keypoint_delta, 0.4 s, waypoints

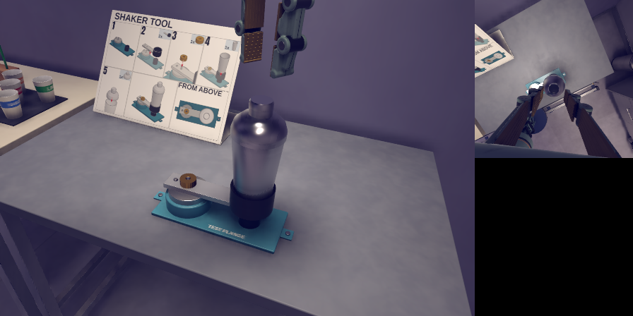R 48 132 461, 1 100 0, 57 0 -82, 58. Camera 467, 3 56 83, 100 -5 0

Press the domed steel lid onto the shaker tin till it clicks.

R502480500497500500497500500
